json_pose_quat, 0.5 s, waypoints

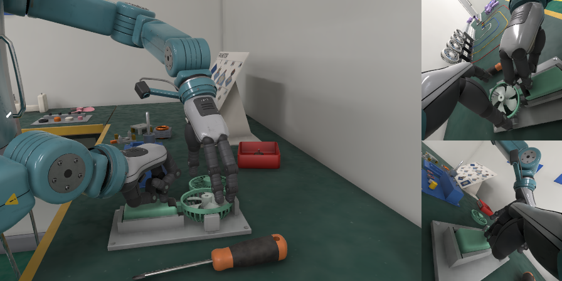R 382 -35 50, 35 37 -86, 60 62 51, 0, tips 21 44 80, 19 47 124, 6 44 74. L 453 -33 70, 0 0 -100, -28 96 0, 96, tips 15 12 123, 24 -106 124, 7 -106 126. Base. Camera 375 -543 278, 16 95 -26, 98 -17 -3
{"right": {"position": [0.382, -0.035, 0.050], "rotation": [0.094, 0.362, 0.894, 0.245], "gripper": 0.000, "thumb": [0.021, 0.044, 0.080], "index": [0.019, 0.047, 0.124], "middle": [0.006, 0.044, 0.074]}, "left": {"position": [0.453, -0.033, 0.070], "rotation": [0.001, 0.139, -0.990, 0.000], "gripper": 0.096, "thumb": [0.015, 0.012, 0.123], "index": [0.024, -0.106, 0.124], "middle": [0.007, -0.106, 0.126]}, "base": [0.000, 0.000, 0.000]}

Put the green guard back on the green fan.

{"right": {"position": [0.381, -0.038, 0.030], "rotation": [0.089, 0.364, 0.899, 0.225], "index": [0.020, 0.033, 0.118], "middle": [0.006, 0.043, 0.075]}, "left": {"position": [0.466, 0.026, 0.070], "rotation": [0.000, 0.196, -0.981, 0.001], "thumb": [0.015, 0.011, 0.124], "index": [0.024, -0.105, 0.125], "middle": [0.007, -0.105, 0.126]}}
